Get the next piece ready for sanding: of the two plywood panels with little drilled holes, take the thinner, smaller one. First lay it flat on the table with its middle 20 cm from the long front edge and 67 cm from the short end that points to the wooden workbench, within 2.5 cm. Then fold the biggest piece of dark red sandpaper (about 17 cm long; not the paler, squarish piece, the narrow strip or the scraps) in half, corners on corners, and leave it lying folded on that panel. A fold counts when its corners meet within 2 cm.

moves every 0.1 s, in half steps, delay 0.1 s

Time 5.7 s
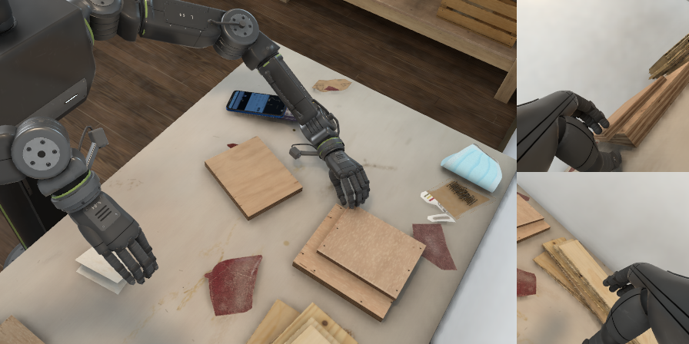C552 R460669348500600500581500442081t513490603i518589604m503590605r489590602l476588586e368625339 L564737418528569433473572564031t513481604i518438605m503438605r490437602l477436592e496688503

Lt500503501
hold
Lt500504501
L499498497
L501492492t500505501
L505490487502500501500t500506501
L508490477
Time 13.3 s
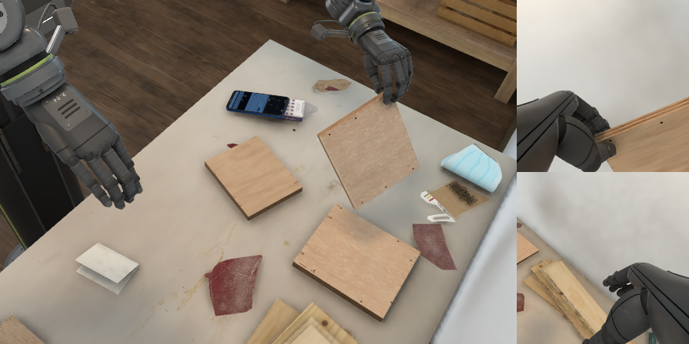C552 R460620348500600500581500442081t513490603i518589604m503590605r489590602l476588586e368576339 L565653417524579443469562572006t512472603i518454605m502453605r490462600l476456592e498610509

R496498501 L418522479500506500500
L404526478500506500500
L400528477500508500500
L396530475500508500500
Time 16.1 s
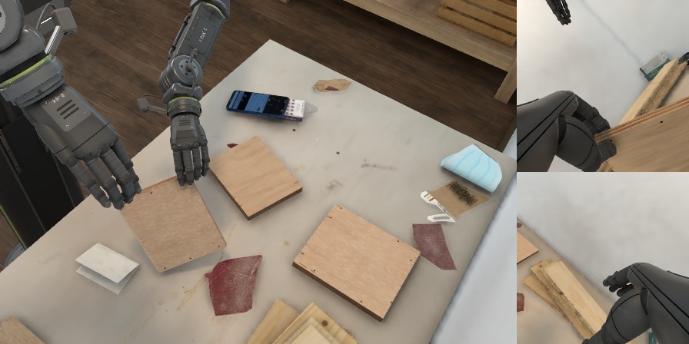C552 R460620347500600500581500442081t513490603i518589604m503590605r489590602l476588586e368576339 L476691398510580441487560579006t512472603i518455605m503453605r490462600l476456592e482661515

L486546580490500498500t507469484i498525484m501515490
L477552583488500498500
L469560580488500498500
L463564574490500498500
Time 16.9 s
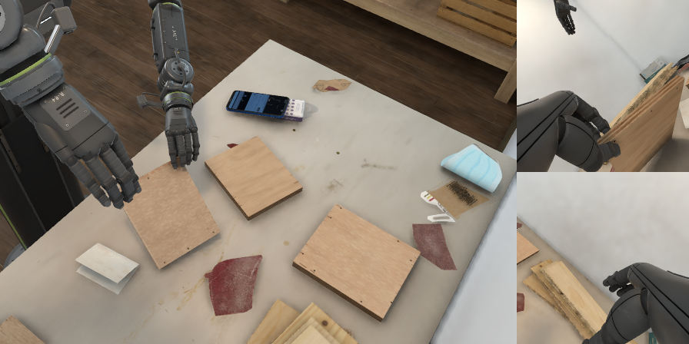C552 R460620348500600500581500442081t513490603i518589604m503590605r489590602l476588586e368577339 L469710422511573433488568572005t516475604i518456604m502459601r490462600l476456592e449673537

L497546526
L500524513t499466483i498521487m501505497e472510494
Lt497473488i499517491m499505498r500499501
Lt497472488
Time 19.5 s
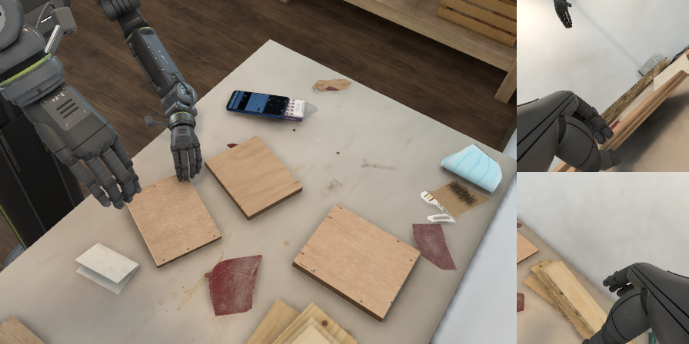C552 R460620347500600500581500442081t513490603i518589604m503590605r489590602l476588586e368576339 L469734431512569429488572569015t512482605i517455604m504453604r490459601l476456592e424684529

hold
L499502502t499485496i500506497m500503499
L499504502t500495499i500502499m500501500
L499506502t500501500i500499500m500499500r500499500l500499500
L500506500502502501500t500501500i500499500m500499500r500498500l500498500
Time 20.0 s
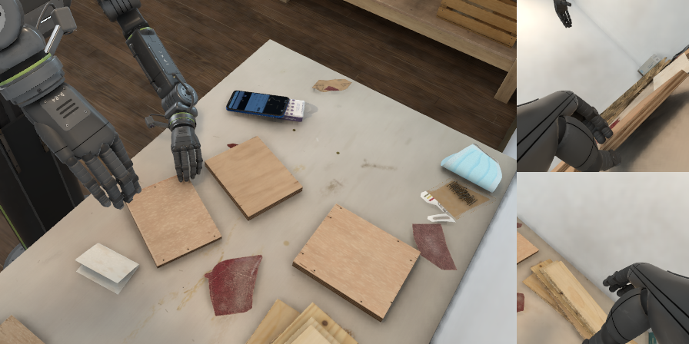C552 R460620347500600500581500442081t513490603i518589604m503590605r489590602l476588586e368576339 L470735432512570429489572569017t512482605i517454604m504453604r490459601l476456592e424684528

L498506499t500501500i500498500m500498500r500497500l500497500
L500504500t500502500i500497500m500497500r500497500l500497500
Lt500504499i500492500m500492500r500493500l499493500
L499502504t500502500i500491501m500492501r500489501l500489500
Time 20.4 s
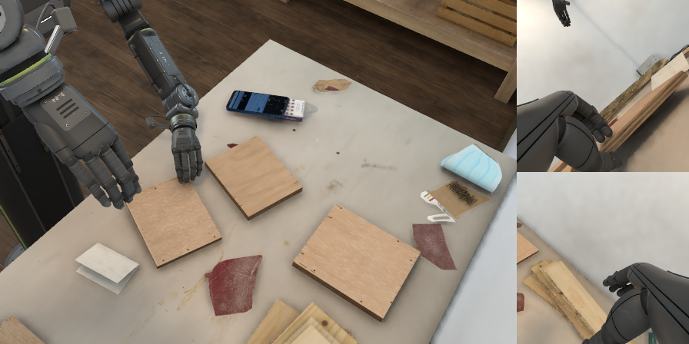C552 R460620347500600500581500442081t513490603i518589604m503590605r489590602l476588586e368576339 L470736431511570430489571569021t512484605i517451604m504450604r490456601l476453592e425684528

L496500511t500501500i500492501m500493501
L494500521t501500500r500490501l500492500
L494498528l501495500
L494494530503500499500t501500500i501499500
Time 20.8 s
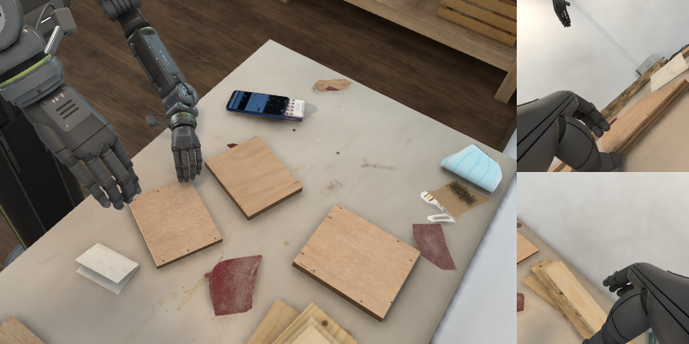C552 R460620347500600500581500442081t513490603i518589604m503590605r489590602l476588586e368576339 L469736433511570430489571569029t513483604i517442605m504442605r490444602l476441592e425684529

L495480526506500500500t500499500
L495462519510500502500t500497500
L498440512518500504500t499497500
L497422508522500504500
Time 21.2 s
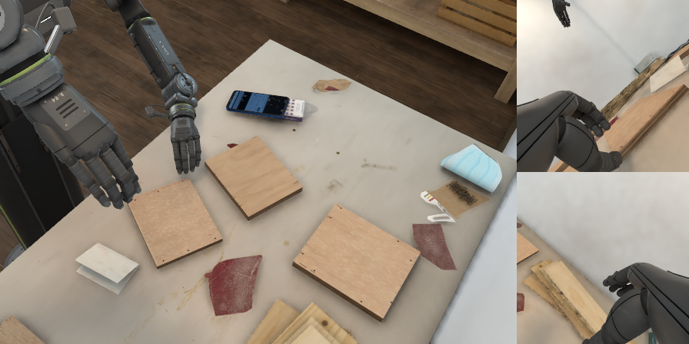C552 R460620347500600500581500442081t513490603i518589604m503590605r489590602l476588586e368576339 L469732437511573433489568572028t513482604i518442605m504442605r490441602l477439592e425681534

L497420503524500504500
L497428503520500503500t500499500
L497452503512500502500
hold
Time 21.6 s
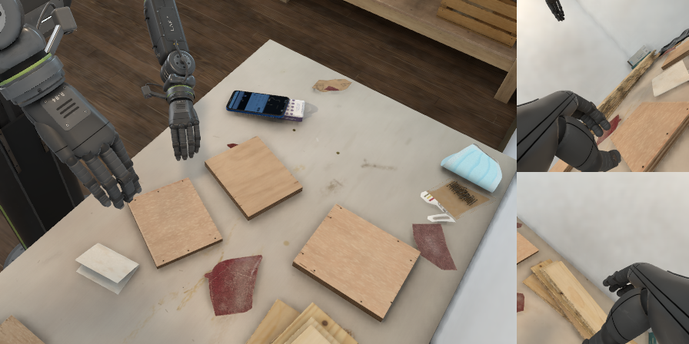C552 R460620348500600500581500442081t513490603i518589604m503590605r489590602l476588586e368576339 L469720438509582443487557581026t512480604i518442605m504442605r490441602l477439592e440669545

hold
hold
hold
hold
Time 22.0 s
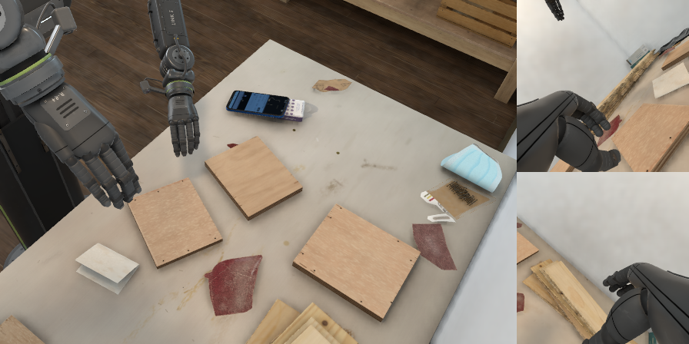C552 R460620348500600500581500442081t513490603i518589604m503590605r489590602l476588586e368576339 L468719439509582444487557581026t512480604i518442605m504442605r490441602l477439592e444665547

Rm500499500
Ri498500500m500487500r500493501l500499501
Ri497500500m500460488r500468497l501483506
Ri496500500m501454471r501447475l505456499
Ri497500500m502465461r502455458l506448476
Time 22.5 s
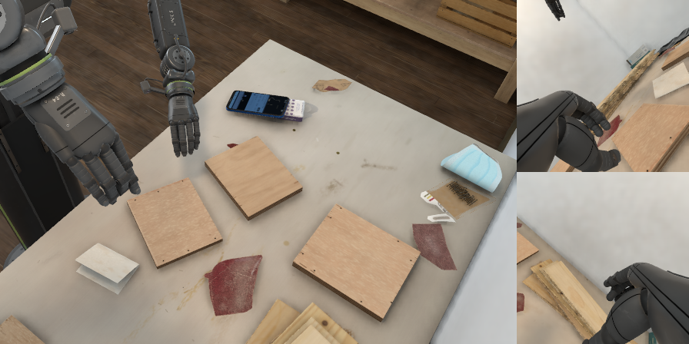C552 R460620347500600500581500442078t513490603i516589604m503572604r489578603l477583588e368576339 L469719439509582444487557581026t512480604i518442605m504442605r490441602l477439592e444665547

Rm502485470r501478462l504466460
Rl501489467
Rm500499495l500500487
Rr501500498l500500496
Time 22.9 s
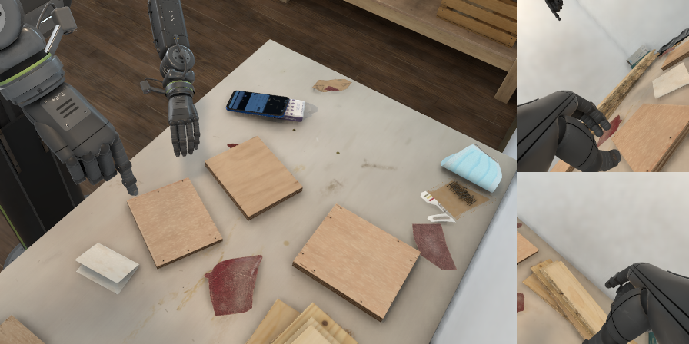C552 R460620347500600500581500442061t513489603i513589604m505536564r491533560l482532553e368576339 L468719439509582444487557581026t512480604i518442605m504442605r490441602l477439592e444665547

R499500504r500500498
R503506510507504498500r500500498
R512516521521508495500r500500497
R523528536541518493500r500500498l500501499e520508497
R536540553558528491500e530510498
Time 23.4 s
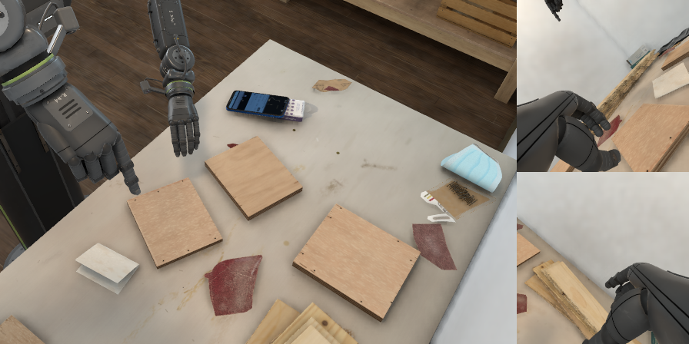C552 R461621349501600504580502440061t513489603i513589604m505537563r492533557l482532551e369577339 L468719439509582444487557581026t512480604i518442605m504442605r490441602l477439592e444665547

R547548570577540492500e540512500
R559552585596552492500e548522496
R570550595614568496500e557532495
R582548596631586502500e563540495
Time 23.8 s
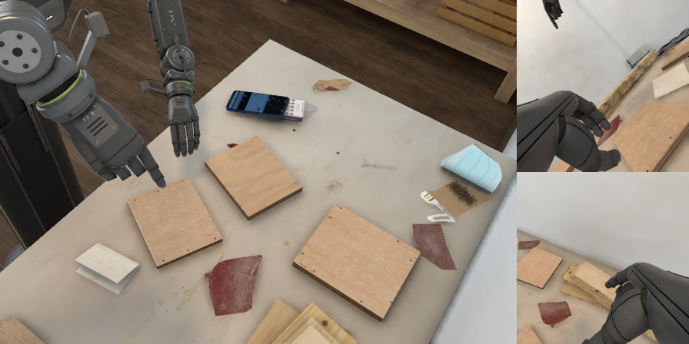C552 R469628361510590541568524430061t513489603i513589604m505537563r492533556l482533550e375579339 L468719439509582444487557581026t512480604i518442605m504442605r490441602l477439592e444665547

R594546587645602512500e572550496
R606546572656618522500e575558497
R614550550664632534500e577566500
R617564523672642547500e577576504
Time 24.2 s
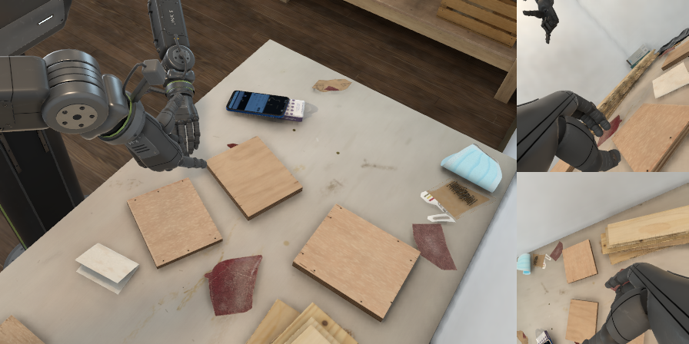C552 R486634377544540581529579445061t513489603i513589604m505537563r492533556l482533550e386586338 L469719439509582444487557581026t512480604i518442605m504442605r490441602l477439592e444665547

R613588494677652557500
R601616468681658565500
R582646451681664569500
R559672443679666569500
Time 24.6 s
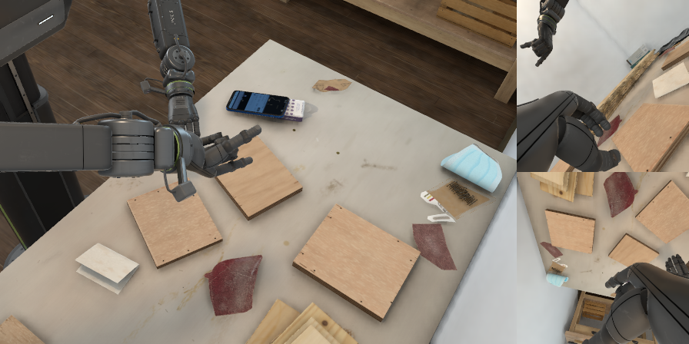C552 R507646376595496532491593537061t513489603i513589604m505537563r492533556l482533550e400599339 L469719439509582444487557581026t512480604i518442605m504442605r490441602l477439592e444665547

R533684444672664564500e558606529 Le503500499
R511684453663662556500e554604534
R495672466651658546500e542598536
R482658479638654537500e540590542
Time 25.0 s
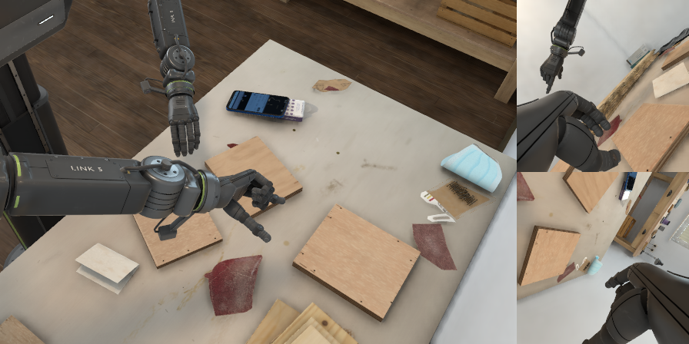C552 R515676364580542456538521590061t513489603i513589604m505537563r492533556l482533550e410616343 L469719439509582444487557581026t512480604i518442605m504442605r490441602l477439592e444665547

R472644490622646527500e532584541
R464630500607638522500e527576542
R457620506592630516500e520572539
R455604512576618514500e517564540
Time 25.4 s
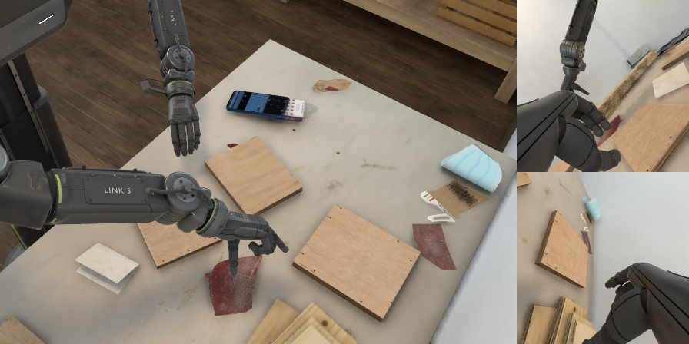C552 R511700362533584457591484538061t513489603i513589604m505537563r492533556l482533550e416630350 L469719439509582444487557581026t512480604i518442605m504442605r490441602l477439592e444665547

R455590513561602513500e514554537
R456572516547586511500e510544531
R461558514535568508500e506534524
R471540511523548506500e505524517
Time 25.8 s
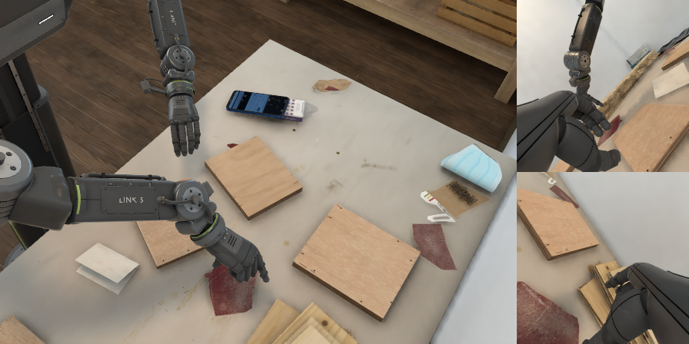C552 R503720365504599490592492462061t513489603i513589604m505537563r492533556l482533550e418640355 L469719439509582444487557581026t512480604i518442605m504442605r490441602l477439592e444665547

R483522507513528505500
R490508503506514502500 L498498499
hold
hold
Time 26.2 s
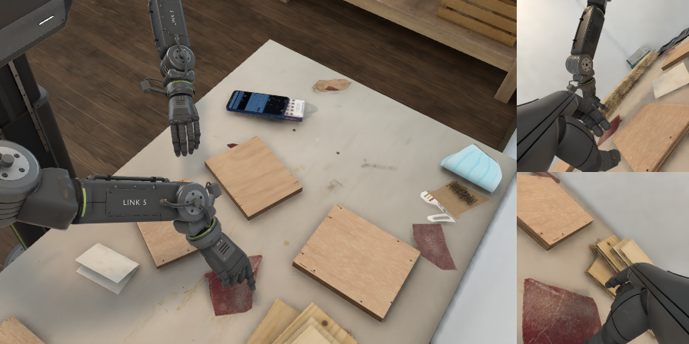C552 R499725367500600500581500442061t513489603i513589604m505537563r492533556l482533550e418643357 L469719439509582444487557581026t512480604i518442605m504442605r490441602l477439592e444665547

hold
hold
hold
R496498499
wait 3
R496506501t500502500i500499500
R496514501t500505501i500496501
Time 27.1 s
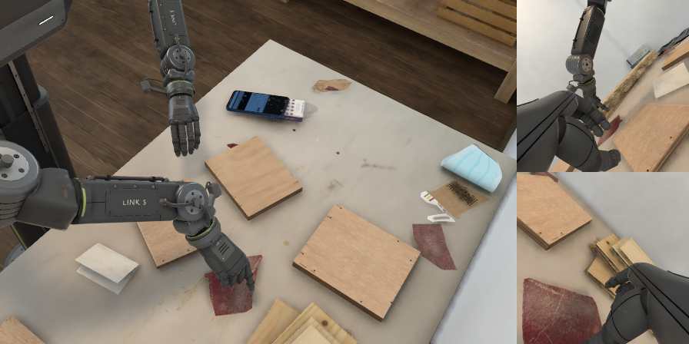C552 R499725367500600500581500441061t513489603i513589604m505537563r492533556l482533550e418643357 L469719439509582444487557581026t512480604i518442605m504442605r490441602l477439592e444665547

R496528501t500506501i500494501
R497540501t500507502i500493502
R497550501t500513502i500486502m500500498r500501498l501500499
R496552499t500501500i500499500m500500499r500501500l501500500
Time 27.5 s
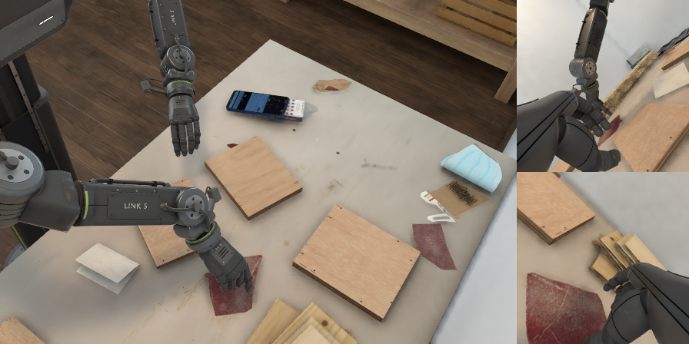C552 R499730367500600500581500442050t513497605i513581606m505537563r492533556l482533550e418646359 L469719439509582444487557581026t512480604i518442605m504442605r490441602l477439592e444665547

R496548501t500498499
R496540501m500500501r500500501
R498530499
R498522499
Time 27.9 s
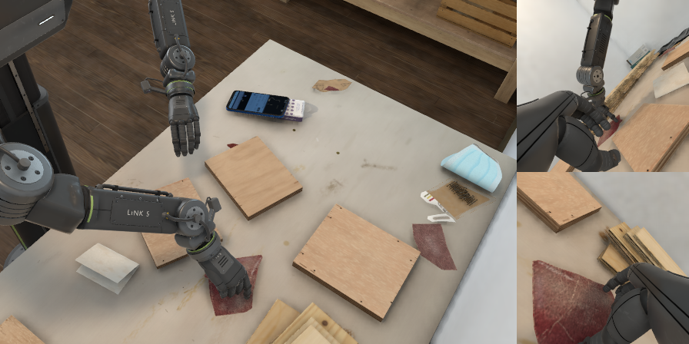C552 R499738367500600500581500441049t513498605i513581605m505536562r492534556l482533550e419651364 L469719439509582444487557581026t512480604i518442605m504442605r490441602l477439592e445665547

R498516499
R496514501
hold
hold
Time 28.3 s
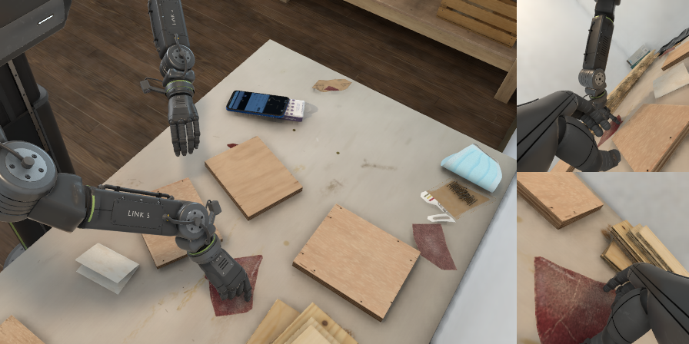C552 R499740367500600500581500441049t513497604i513582605m505537562r492534556l482533550e419653366 L468718439509582444487557581026t512480604i518442605m504442605r490441602l477439592e444665547

hold
Rt500503500i500497500
Rt500505500i500494500
Rt500506500
Rt500507501i500492501
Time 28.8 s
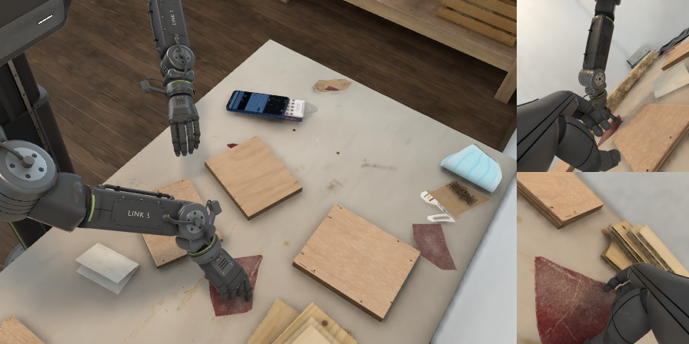C552 R499740367500600500581500441049t512497604i513581605m505537562r492534556l482533550e419654366 L469719439509582444487557581026t512480604i518442605m504442605r490441602l477439592e445665547

Rt500506501i500493501
Rt501513501i501486501m500500498r500500498l500500499
Rt501521501i501479501m500500497l500500498
Rt501523500i501477500r500500497
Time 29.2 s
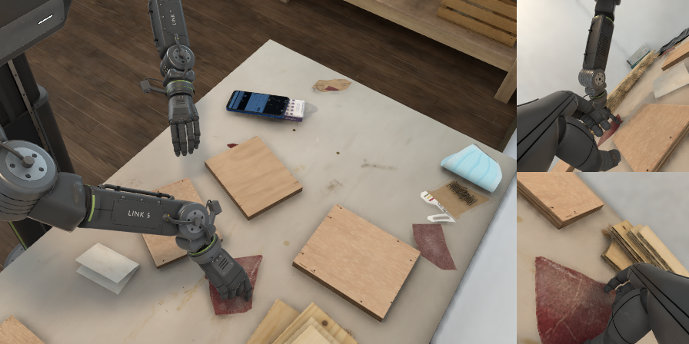C552 R499740367500600500581500441047t512498604i512579605m505537561r492534555l482533549e419654366 L468719439509582444487557581026t512480604i518442605m504442605r490441602l477439592e445665547

Rt501522500i501479500m500500497l500500498
R496514499t502520498i502483498r500500498l501500498
Rm500500497r500500498
Rt502512499i501493499r500500498l500500498
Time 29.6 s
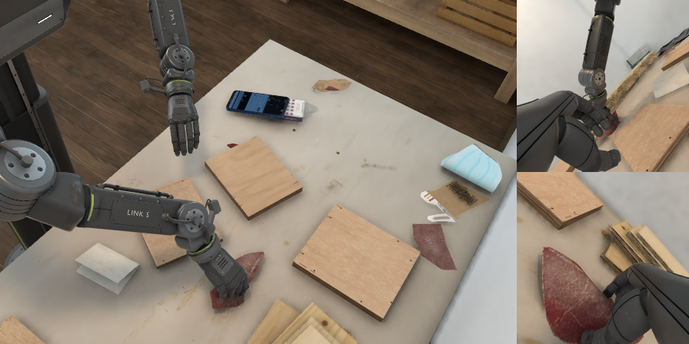C552 R499740367500600500581500441024t512512604i513560605m505537558r492534552l482533547e419654366 L468718439509582444487557581026t512480604i518442605m504442605r490441602l477439592e445665547

Rt501509499i500498500m500500498r500500498
Rt501507499i499500500m500500498r500500498l500500498
Rt501506500r500501499l500501499
Rt501507500m500500501l500501501
R498510495t502511499i501496500l500500501
R499508496497500497500t502515498i501493499m500501500r500501499l500500499
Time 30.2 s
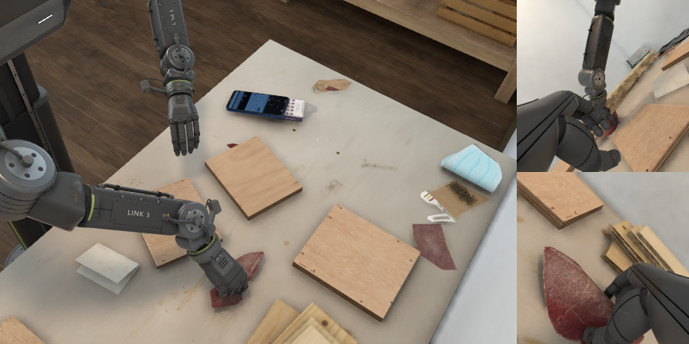C552 R499740367500600500581500442020t511514604i513558604m505537555r492534550l482534545e419654366 L468718439509582444487557581026t512480604i518442605m504442605r490441602l477439592e445665547

R500504494i501492499m500501498e503496503
R499500497r500501498
R499496497t501506500i500498500l500501499
R496492499t500502500
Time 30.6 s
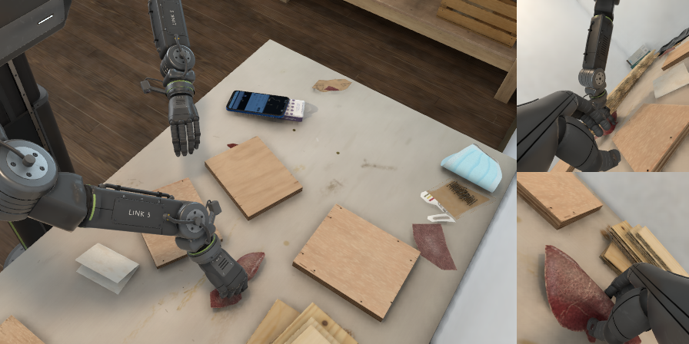C552 R499740367501600499581499442007t513525603i514552604m505538554r492535548l482534544e419653366 L469719439509582444487557581026t512480604i518442605m504442605r490441602l477439592e445665547

R496488499i499501500m500500501r500500501l500500501
R496486501t500500501m500499503r500499502l501499502
Ri500501501r500499503
Rt500499500m500500503r500499503l501499502
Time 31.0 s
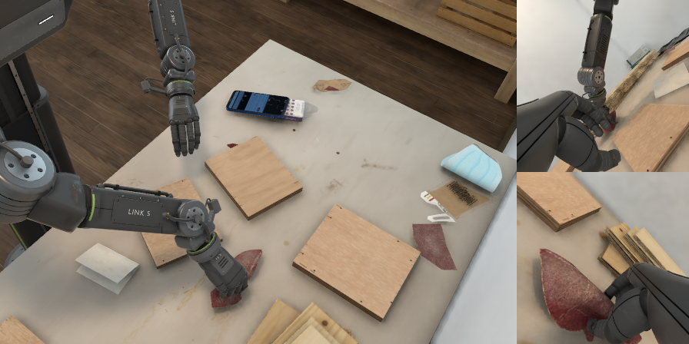C552 R499739367501600499581499442009t513524604i513554604m505537555r492535549l482534544e419652365 L469719439509582444487557581026t512480604i518442605m504442605r490441602l477439592e444665547

Rt500501500i500499500m500500503l500499502
Rm500500503r500500502l500500502
Rl500500502
Rt500501500m500500502r500500502
Rm500500502
hold
Lt503499500i500497501m500499500
Rl500500501 Lt522489499i500487501m499490502r500497501
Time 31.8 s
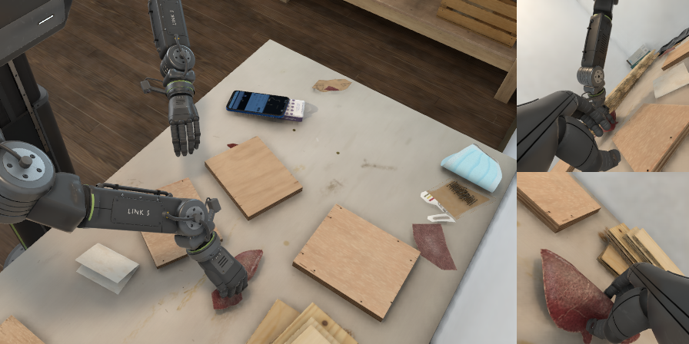C552 R499738367501600499581499442010t513524605i513555605m505536560r492534554l482533548e419651364 L469719439509582444487557581026t512480604i518442605m504442605r490441602l477439592e444665547

Lt539472489i502461494m499470502r499483502l498494499
Lt540457475i504449482m500445491r497458495l494482497
Lt519450464i504455475m501447483r496449485l491468488
Lt495456466i502476482r497457478l492466482
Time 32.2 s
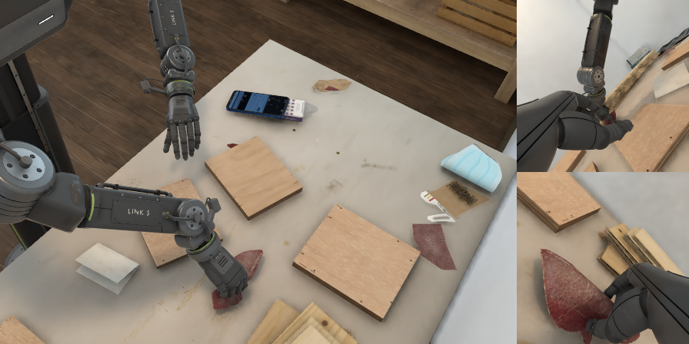C552 R499738367501600499581499442010t513524605i513555605m505536560r492534554l482533549e419651364 L469719439509582444487557581036t551456595i520405600m503410608r488421604l475432591e444665547

Lt488473479i501491492l496479486
Lt491489492i500497497m500492492
Lt495497500l499496496
R498486499 L492506505504500501500l499497496
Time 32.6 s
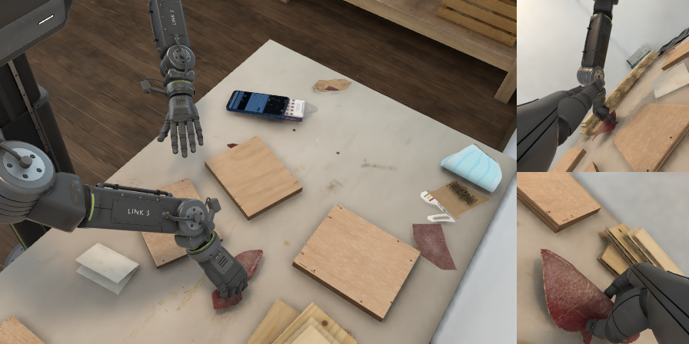C552 R499738367501600499581499442010t513524605i513555605m505536560r492534554l482533549e419651364 L469719439509582444487557581023t549413562i522381583m504375590r485379583l467400575e444665547

R498462499 L479518516512498502500
R494440504501498498500 L464534530522496504500t501500500
R486432516499490491500 L450548539530496506500t500500499l500501500
R477442528498482482500m500500501 L443554545533494508500l500501501
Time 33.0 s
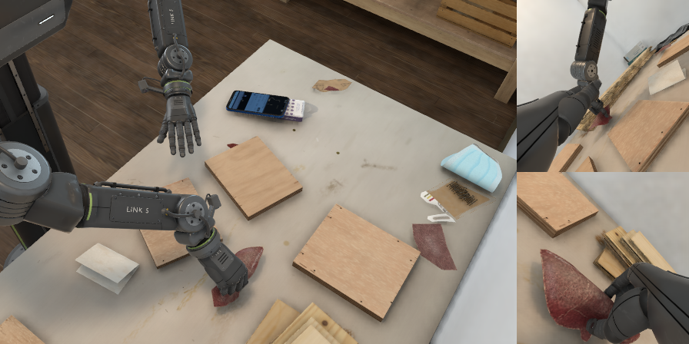C552 R499733367501600499581498442010t513524605i513555605m505536560r492534554l482533549e419648361 L466721441509585449486552584025t547413563i522380582m504372586r485379582l467398574e446663548

R469462540497472473500 L443558547533494508500t499500500l500498497e546470502
R463482548496466469500 L445554546532494505500t498499501e541478498
R461496554497464467500e456518467 L453546543528496504500t499500501e532486494
R461500556495464466500 L465534532522498504500t499500500e520492497
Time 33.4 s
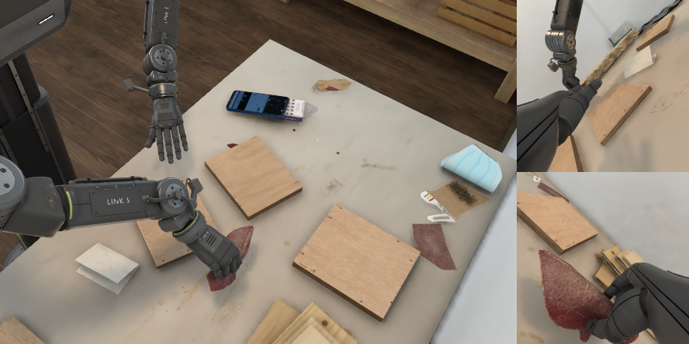C552 R496726373514599497587487453009t513524605i513555605m505536560r492534554l482533549e413645353 L457731449507594465481535592025t547413562i522380581m504372586r485378582l467399575e452658548

R461504556495464466500 L478520520
R461504556496462464500
R461504556498462465500 Lt501500500
R459504555498462465500 L498500499502500501500
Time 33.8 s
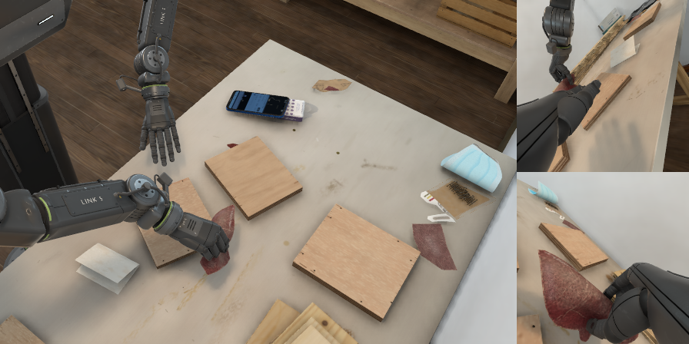C552 R491726382533594499591468472009t513524605i513555605m505536560r492534554l482533549e405650349 L453736454506597475479526594025t546413562i522380581m504372586r485378582l467399574e454658548

R459504553496462464500e453542496
R459506553496464464500
R461506554495462466500
R461506554495464466500 L497498501
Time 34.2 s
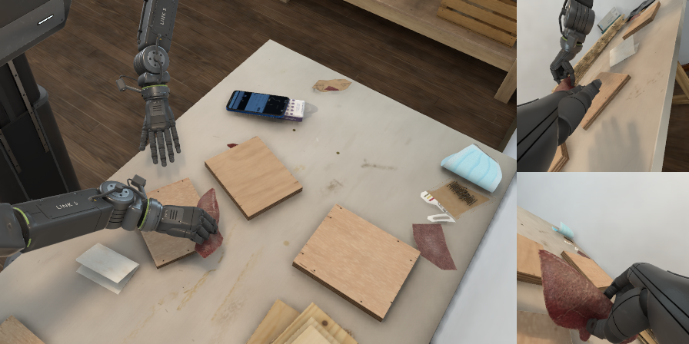C552 R485726391551586505586450493009t513524605i513555605m505536560r492534554l482533549e397657348 L453736454505597475479525595025t547413563i522380581m504372586r485378582l467399574e454658548

R462506552495464466500e473532509
R463510550497466467500
R464514540498470471500
R466522528499476480500
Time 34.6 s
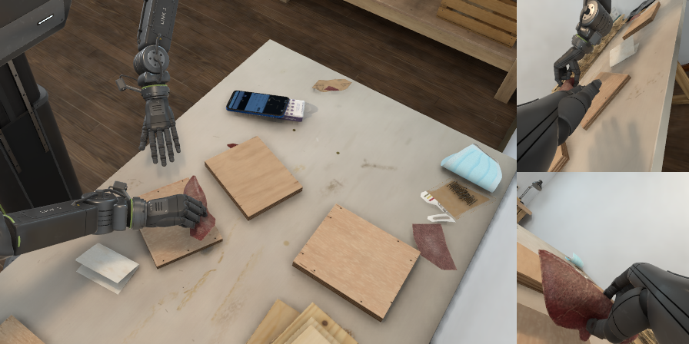C552 R480726400564575514575435511009t513524605i513555605m505536560r492534554l482533549e392663350 L453736454505597475479525595025t547413563i522380581m504372586r485378582l467399574e455657548

R467530514500486489500
R466532500
R464528493
R464522489
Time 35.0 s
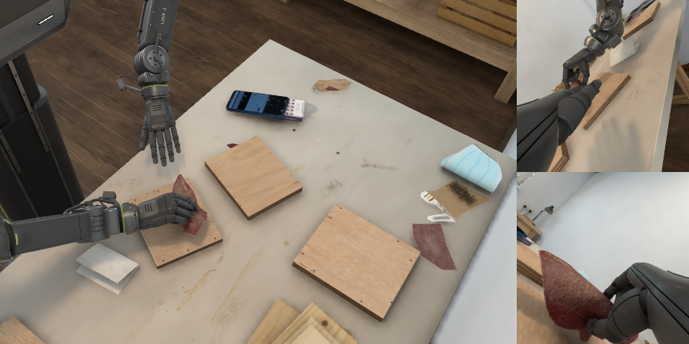C552 R476730404569570520567428519009t513524605i513555605m505536560r492534554l482533549e390666352 L453736454505597475479525595025t547413563i522380581m504372586r485378582l467399574e455657548

R462518488t500494500i500505500m500501502r500500501l500500501
R467514490i500507500
Ri500508500
Rt500495500
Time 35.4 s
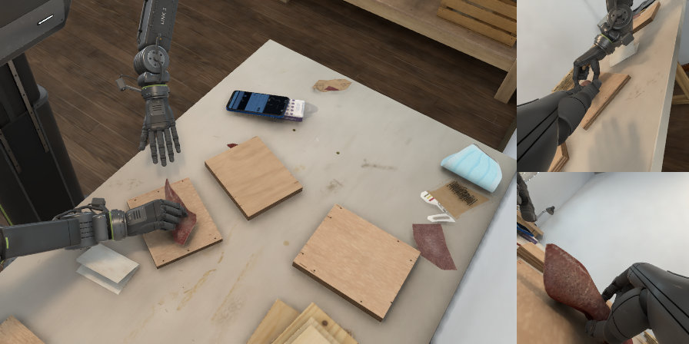C552 R469734402569570520567428519014t513522604i513559605m505537562r492534555l482533550e387667351 L453736454505597475479525595025t547413563i522380581m504372586r485378582l467399574e455657548

R496502499
Rt500493501
R498498499t500492501
Rt500491501i500499500
Rt500490501i500498500
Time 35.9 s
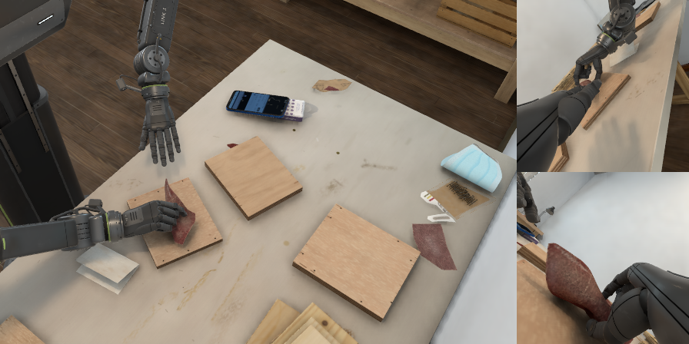C552 R468734402569570521567428519016t513522604i513564605m505537562r492534555l482533550e386667351 L453736454505597475479525595025t547413563i522380581m504372586r485378582l467399574e455657548

Ri500497501
Rt499490501i499497501
R498502499
Rt500490502i500498500
R498502499499500502500t499488501i500499499
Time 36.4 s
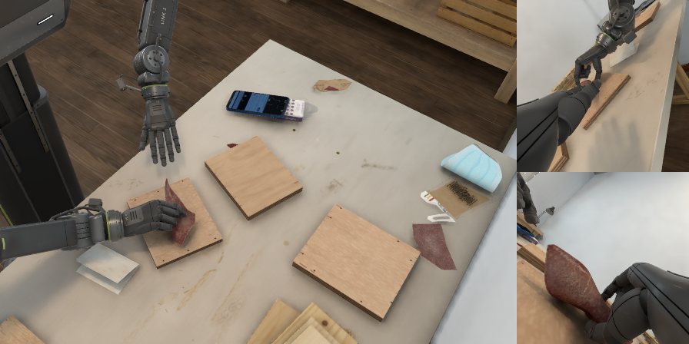C552 R468734402569570521567428519017t513520604i512562606m505537562r492534555l482533550e386667350 L453736454505597475479525595025t547413563i522380581m504372586r485378582l467399574e455657548

R499500497495500513500t499484501i500503500
R499496497491500526500t499486501i500501500
R497496497486500540500t499479500i500506500
R492498499484498543500t498483500i500501499
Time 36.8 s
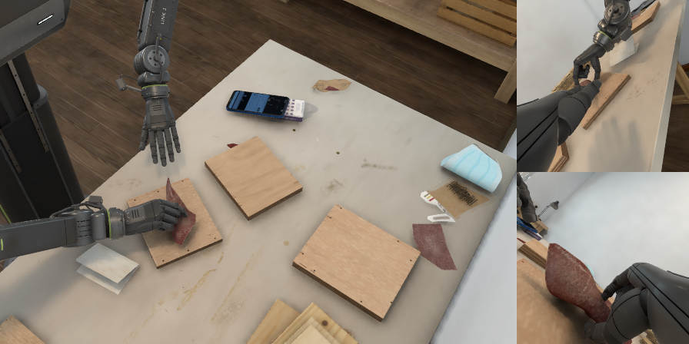C552 R468734402563576518573435520019t513518605i512563606m505537562r492534555l482533550e386666349 L453736454505597475479525595025t547413563i522380581m504372586r485378582l467399574e455657548

R490500498486498546500t499478498i500506499
R489502500486498546500t499482499i500503500
R489502500485496548500t499477498i500508500e572426488
R490502498485494548500t499478498i500508500
